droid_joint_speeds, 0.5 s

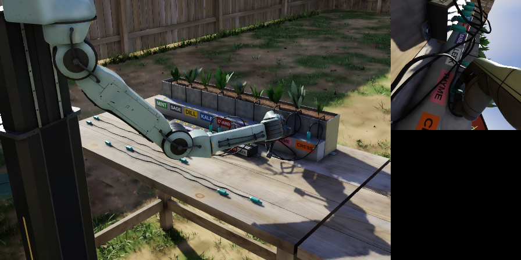R joints -48 37 58 69 -58 -147, 467 695 88, 39 84 -38, -89 45 8, 0, tips 16 43 128, 24 67 132, 8 55 75, -14 52 67. Torso joints 640. Base. Camera 981 -863 760, -48 79 -38, 86 51 -3

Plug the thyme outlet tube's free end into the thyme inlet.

[0.00, -0.04, 0.21, -0.09, -0.06, 0.18, 0.91, -0.008, -0.074, 0.033, -0.015, 0.086, 0.037, 0.000, -0.003, 0.025, 0.000, -0.003, 0.017, 0.000, 0.000, 0.000, 0.000]
